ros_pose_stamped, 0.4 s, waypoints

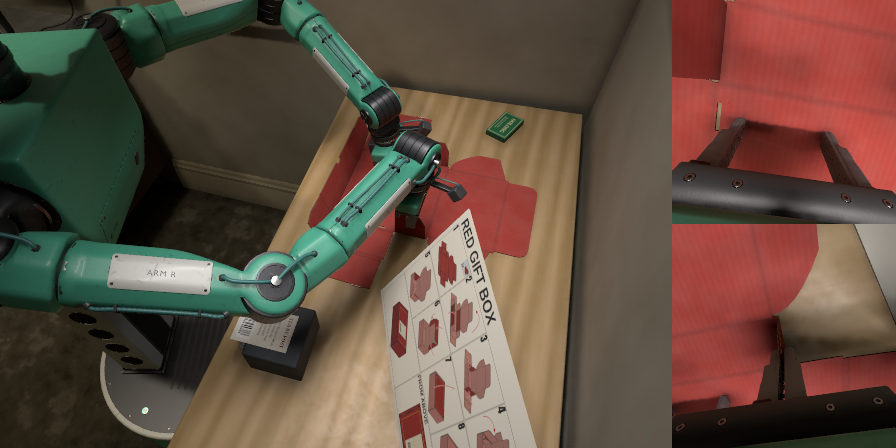R 695 51 58, 0 -1 -100, -33 -94 1, 3. L 667 229 16, 17 -6 -98, -32 -95 0, 85. Base. Camera 618 -582 905, -9 59 -80, 100 3 -8
right_pose: {position: {x: 0.6951, y: 0.0512, z: 0.0585}, orientation: {x: 0.986, y: -0.168, z: 0.001, w: 0.003}}
right_gripper: {position: 0.0029}
left_pose: {position: {x: 0.6670, y: 0.2290, z: 0.0163}, orientation: {x: 0.983, y: -0.161, z: 0.088, w: 0.014}}
left_gripper: {position: 0.0849}
base: {forward: 0.0000, left: 0.0000, turn_left: 0.000}

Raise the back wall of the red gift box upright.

right_pose: {position: {x: 0.6822, y: 0.0575, z: 0.0674}, orientation: {x: 0.977, y: -0.167, z: 0.129, w: 0.030}}
right_gripper: {position: 0.0000}
left_pose: {position: {x: 0.6657, y: 0.2302, z: 0.0071}, orientation: {x: 0.982, y: -0.165, z: 0.085, w: 0.012}}
left_gripper: {position: 0.0852}
base: {forward: 0.0000, left: -0.0001, turn_left: 0.000}
